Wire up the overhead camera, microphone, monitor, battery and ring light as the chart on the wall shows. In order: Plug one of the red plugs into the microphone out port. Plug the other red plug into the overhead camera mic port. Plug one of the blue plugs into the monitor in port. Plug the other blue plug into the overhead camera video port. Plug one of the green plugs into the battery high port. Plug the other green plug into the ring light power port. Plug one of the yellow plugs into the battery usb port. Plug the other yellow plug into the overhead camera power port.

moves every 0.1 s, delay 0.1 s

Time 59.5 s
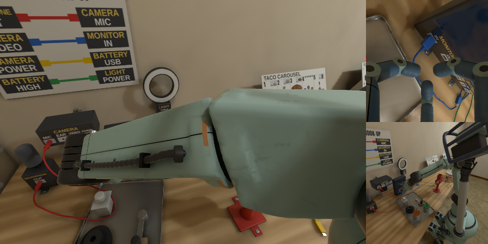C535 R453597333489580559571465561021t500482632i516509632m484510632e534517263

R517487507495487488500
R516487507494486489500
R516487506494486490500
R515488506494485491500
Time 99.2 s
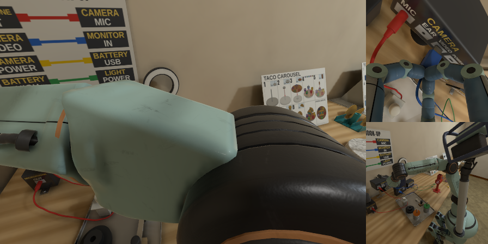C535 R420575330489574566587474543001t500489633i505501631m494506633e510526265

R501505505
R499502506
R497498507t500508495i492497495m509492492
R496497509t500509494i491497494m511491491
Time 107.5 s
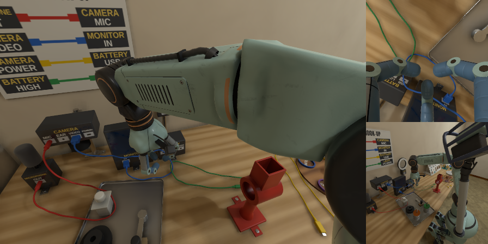C535 R483590327520598505408520465020t500482632i516509632m484509633e534518266

R531513503489471491500
R533512504488471491500
R533512504488471491500
R533511503487471491500
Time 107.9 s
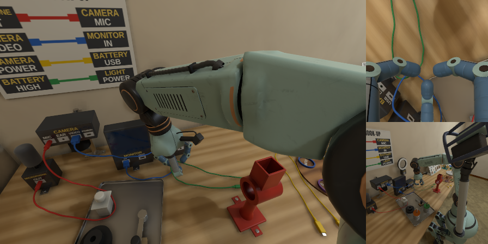C535 R495595328530596500431521431020t500482632i516509632m484509633e535518266

R534510503486472491500
R535509503486473491500
R535508502485473492500
R533508500484475492500
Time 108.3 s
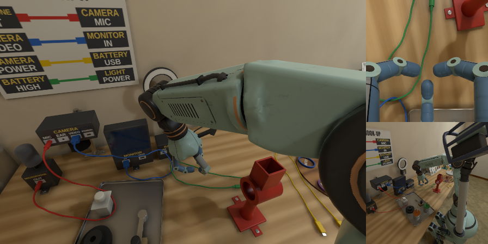C535 R513600330544590496474508404020t500482632i515509632m484509633e536518266

R531508499484476493500
R528507499485479494500
R527506499486481495500
R525508499487483495500
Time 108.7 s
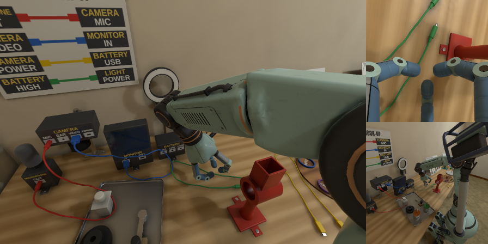C535 R527603329554584492507485401020t500482632i516509632m484509633e537518267

R523509498488484496500
R517514498492488498500
R514518498497492499500
R508513499499496499500
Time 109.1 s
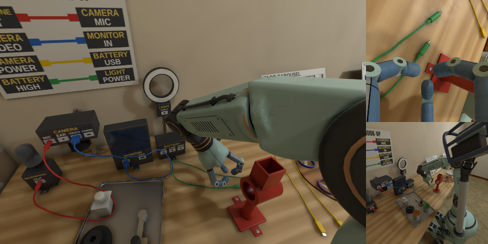C535 R535607328559580491526471408020t500482632i516509632m484509633e537518267

hold
hold
hold
R506514500500499500500
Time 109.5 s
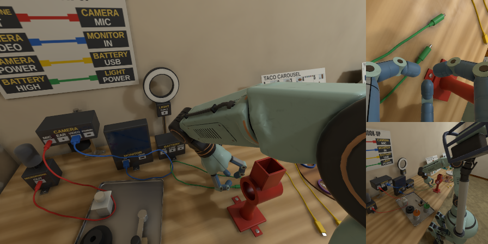C535 R537610328560579492529470409020t500482632i516509632m484509633e537518267

R512528500
R513528500500499500500
R510520499
R505510499
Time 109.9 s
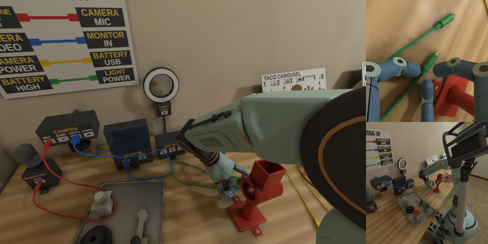C535 R542621328560579493530469410020t500482632i516509632m484509633e536520270

hold
hold
R501503499t500499501
Rm499499500
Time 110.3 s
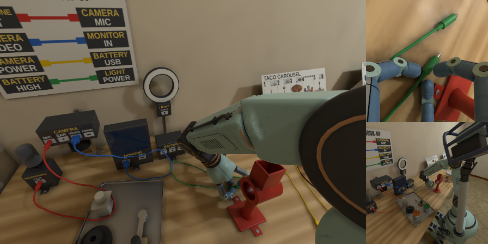C535 R542621328560580494530470409020t500482632i516509632m485510632e536520270

Rm498499500
Rt500505501i496498500m503497500
R501502500
Ri496498500
Rt500504500i496498500m503497500
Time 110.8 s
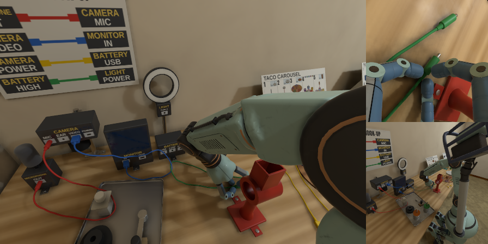C535 R542621328560580494530470409012t500487633i512507632m488508632e536520270

Rt500504500i496498500m503497500
Rt500504500i496497500m503497500
R501500500t500500499i500499500m500499500
R501497500t500503497i496497496m504497496
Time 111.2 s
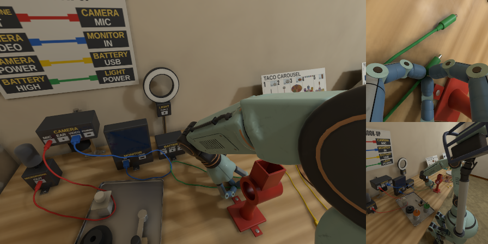C535 R542621328560580493530470410007t500489633i510506633m490506633e536520270

R500492499
R500486500t500504497i495498497m505497496
R500482500t500505497i497499499
R500477500i497498499m505496497
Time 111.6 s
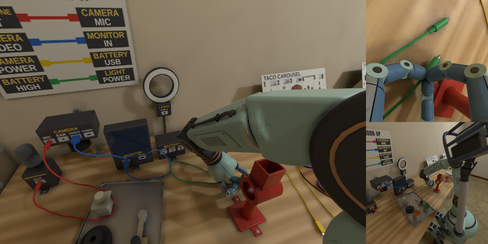C535 R543616328560580493530470410002t500490632i506504629m491506632e537518267

R500475500t500505497i497498498m506495496
R500484500i496498498
Ri496498498m507495495
hold
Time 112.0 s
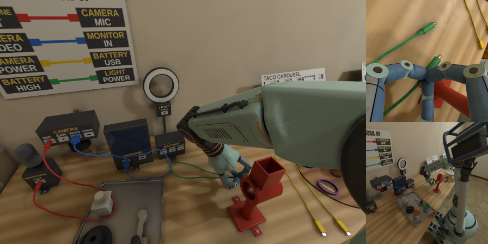C535 R542609328560580493530470410002t500490632i505503630m491506632e539517264

R500500500
R499496501500501500500
R493483505501505502500
R487471508501511503500
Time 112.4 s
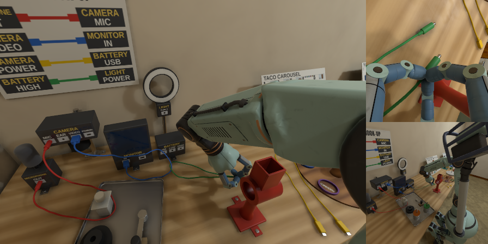C535 R541606329559580492527470408002t500490632i505503630m491506632e539517264

R484467508501516504500
R482468507500519505500t500507496i495497497m508494494
R482474505501522504500i494497496m509494493
R483480504502525504500t500508495i493496495m510493492
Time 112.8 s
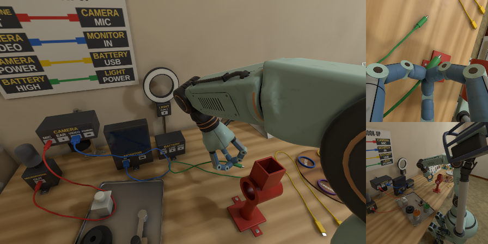C535 R533592331549584478503473404001t500491632i505503630m491506632e537519268

R483485503502528504500
R483485503503530504500
R483485503504530504500t500508494
R484486503505531504500
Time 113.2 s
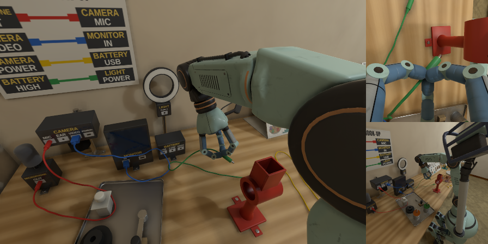C535 R526586332534588466468477408001t500491632i505503630m491506633e536521273

R485488503505532504500
R485490502504532503500
R487492502502532502500t500508495i494496496m509493493
R487494502501533502500t500507496i495497497m508494494
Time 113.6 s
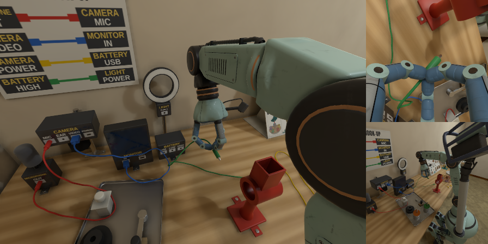C535 R518581333509592461426480436001t500491633i505503630m491506633e537521275

R489495503500532501500
R490495503499532501500t500508495i494496496m509493493
R489495504497533501500t500508494i493495495m510493491
R490495504496533501500t500509494m511492491
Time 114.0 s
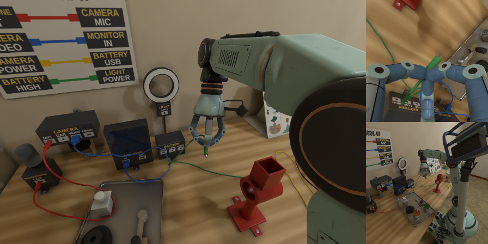C535 R512579335488591460405479479001t500491633i505503630m491506633e538521275

R490495504496532501500i492495494
R491496503497532502500
R492498502497533503500
R492499502498533503500
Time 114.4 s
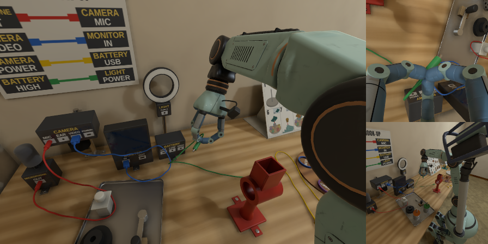C535 R508577336470589465405477522001t500491633i505503630m492506633e540520273

R493500502499532502500
R494501501499532502500
R495503500499532501500
R494504500500532500500
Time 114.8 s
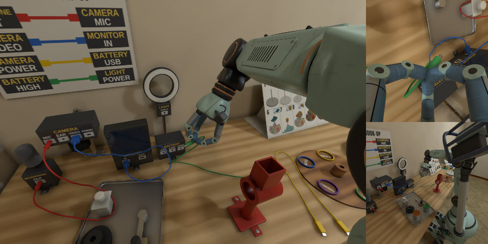C535 R504578338453587485432475569001t500491633i505503630m492506633e542516261

R494504501501532500500
R494504501501533501500
R495505502501532502500
R496506503501532503500
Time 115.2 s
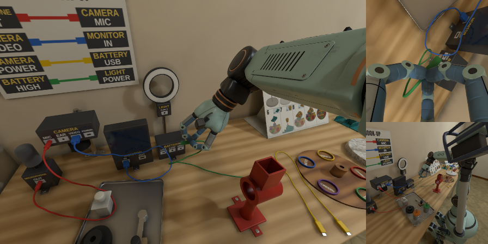C535 R502580339450586510473474593001t500491633i505503630m492506633e543513248

R497508504501532504500
R497510505501532503500
R498512506502530502500
R497512505503526501500
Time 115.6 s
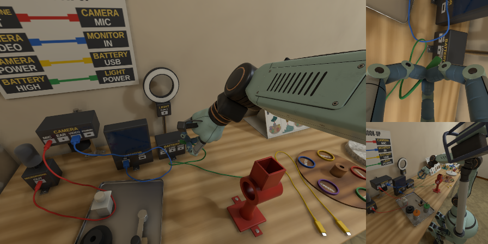C535 R501584342457584534520472594001t500491633i505503630m492506633e547513238

R497512503502523501500
R497513501502520501500
R498513501502518501500
R498513501502516501500i493495495m510493491
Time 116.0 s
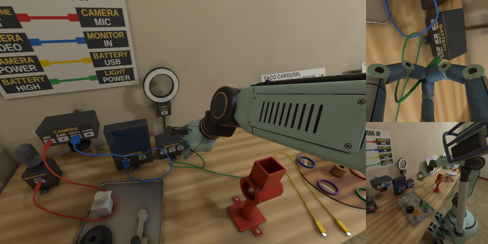C535 R500590343468582548549470582001t500491633i505503630m492506633e551513237

R498513502502514501500t500508495i494496496m509493493
R497513502502512501500t500507496i495496497m508494494
R496512503503510501500t500507495m508494493
R495512504503509500500
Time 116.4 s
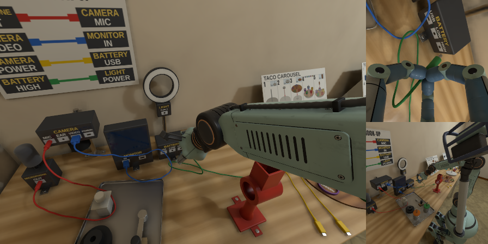C535 R499595345477579556563468571001t500491634i505504631m492506634e552513239

R494512504503508500500m509494493
R493513505503507499500
R493516507504506498500
R494519509504505496500
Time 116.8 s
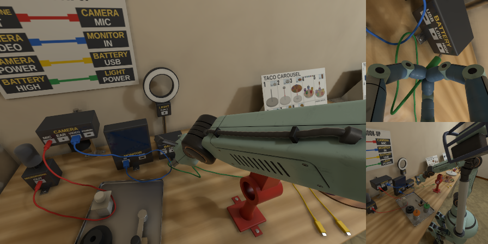C535 R496600347483577561569465563001t500491634i505503631m492506634e552513244

R495521511504504493500
R496520511504504493500
R497512507503502496500
hold
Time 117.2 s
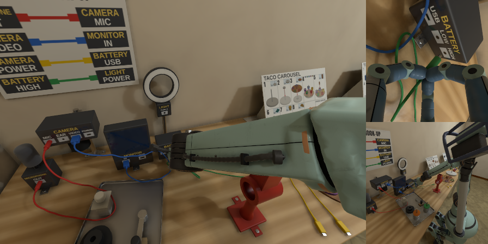C535 R495609351494575566569455557001t500491634i505503631m492506634e545514254

R501500500
hold
hold
hold
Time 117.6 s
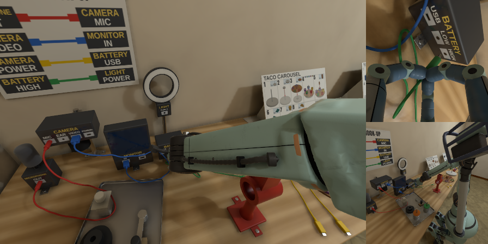C535 R495609351494575566569455557001t500491634i505503631m492506634e545514255

hold
R504503507502499500500
R507506513503497500500
R506505509
R502502502501499500500
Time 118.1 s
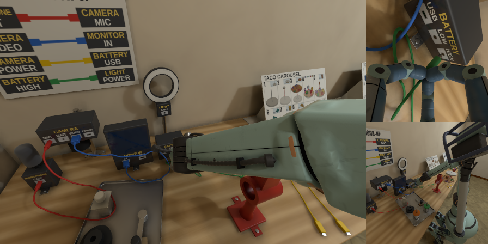C535 R496610354492573568567454557001t500491634i505503631m492506634e544515256

hold
hold
hold
R501501502
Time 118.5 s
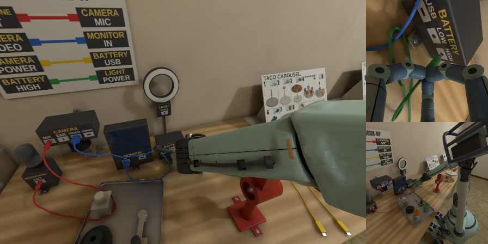C535 R497611355492572568567453558001t500491634i505503631m492506634e544515256

R502503504
R502504505
R502504505
R503504506
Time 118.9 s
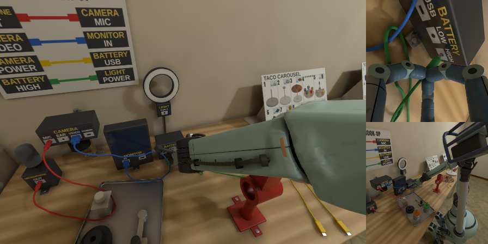C535 R497612357492573568567453558001t500491634i505503631m492506634e543515257

R502504506
R499502505
R497500506t500508494i494496495m510493492
R496499508t500509494i493495495m511492491
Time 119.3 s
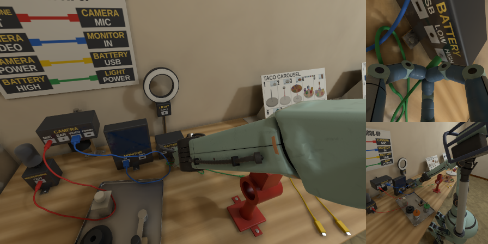C535 R498613358492573568567453558001t500491633i505503630m492506634e542515259

R495499509t500510493i492495494m512492490
hold
hold
R500500500
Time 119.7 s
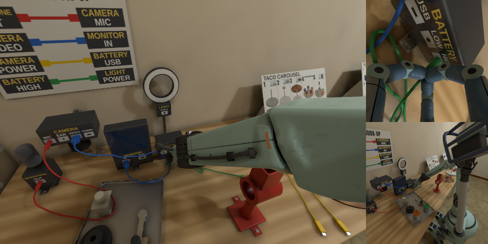C535 R497613360492573568567453558001t500491633i504503630m491506633e541516260

R501500498
R501500497
Rt500507495i495496497m509494493
Rt500508495i494496496m510493492
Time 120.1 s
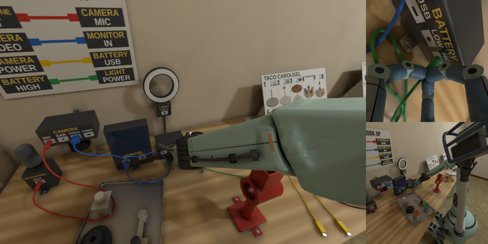C535 R497613359492572568567453558001t500491633i505503631m492506634e542516259

Rt500509494i492495495m511492491
Rt500509493i492495494
R500500499t500505495i496497496m507494493
R500500500t500496498i505502500m499499497
Rt500491499i510505502m493502499
Rt500490500i511506502m492503499
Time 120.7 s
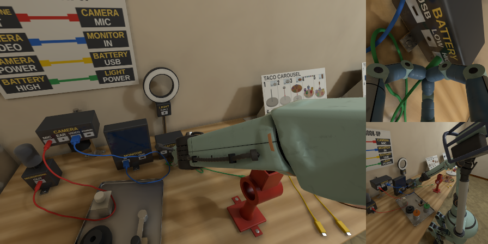C535 R497613359492572568567453558007t500487632i509505631m490506632e541516259

R500498498i507504502m493503501
R500496496t500498500
R500491492
R501485488
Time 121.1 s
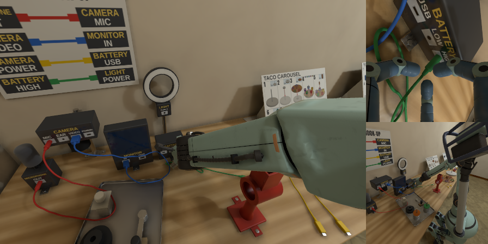C535 R497611357492572568567453558021t500481633i515509633m484509633e543515257

R502479484
R502478482
R502486488
hold
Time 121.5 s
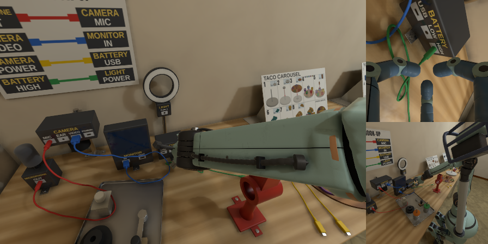C535 R498603351492572569567453558021t500481633i515509633m484509633e548514250

hold
hold
R505494492498498495500
R509490485497495490500
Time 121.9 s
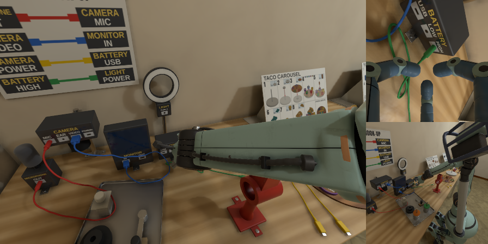C535 R499602350493573568565452559021t500481633i515509633m484509633e550513248

R509491487497491487500
R507495493496488485500
R506497497496485483500
R505497498496484483500
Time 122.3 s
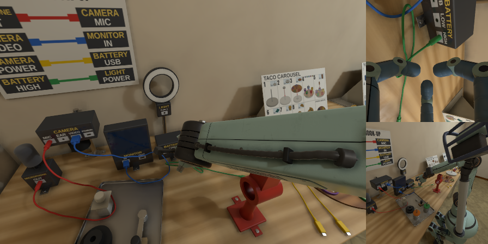C535 R502599346498578563542443571021t500481633i515509633m484509633e552513245

R504497497495482482500
R503498497494480481500
R503498497493479482500
R503498496492478483500
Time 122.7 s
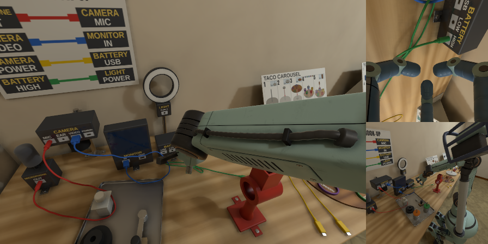C535 R504598344502583556503444583021t500481633i515509633m484509633e552513246

R502497497492478484500
R501497497492477484500
R501498497492476484500
R501497498491476484500
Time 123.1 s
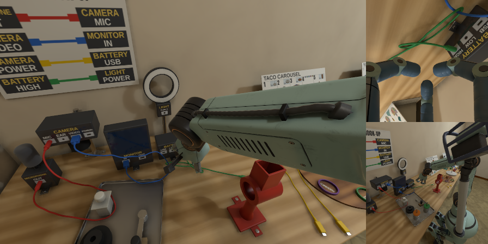C535 R505597342505587548467456583021t500481633i515509633m484509633e551513247

R501497499490476485500
R501496499490475486500
R501496499489473486500
R502495500489473487500
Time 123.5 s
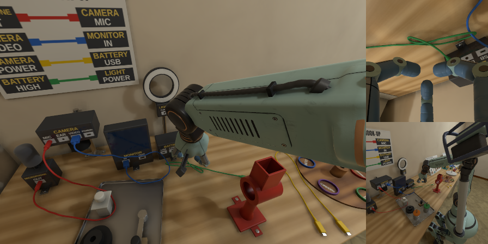C535 R505596341509593536426482565021t500481633i515509633m484509633e547514251

R502495501488473488500
R503495502487474488500
R504497502487473489500
R506499501487473490500
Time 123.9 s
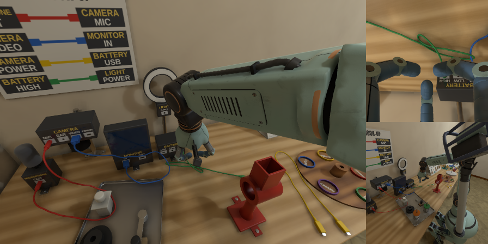C535 R506594341513596524407504536021t500481633i515509633m484509633e545514255

R509500501487473490500
R510501502487473490500
R511502501487473490500
R513503501486473491500
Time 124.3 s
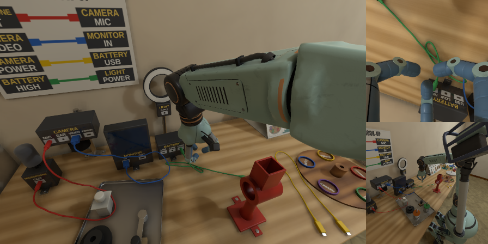C535 R511594341521597510403522488021t500481633i515509633m484509633e540516262

R516505501485474492500
R517506501485474492500
R518506500485474492500
R519506500484474493500
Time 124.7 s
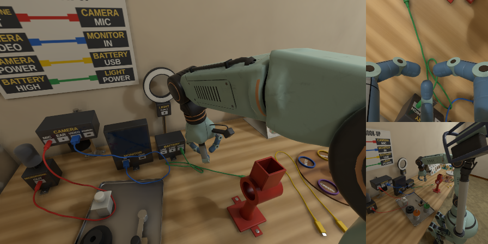C535 R518596341529596499416525451021t500481633i515509633m484509633e538518266

R521507500483474494500
R522508500482474494500
R522507500481475494500
R522507500481476495500
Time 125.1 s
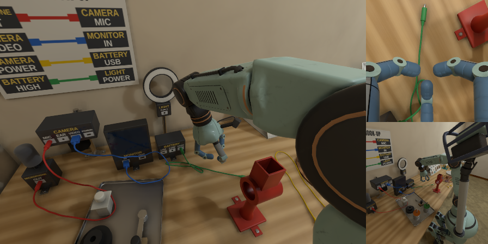C535 R529599341542590487449511415021t500481633i515509633m484509633e536521273

R521506499481478497500
R520506498481480498500
R518506499482481498500
R517507499484483499500
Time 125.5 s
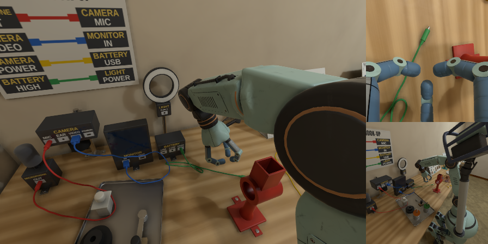C535 R537601340549584478474489404021t500481633i515509633m484509633e535522276

R517508499485484500500
R516510499487486500500
R513516499493490501500
R510519498499495502500
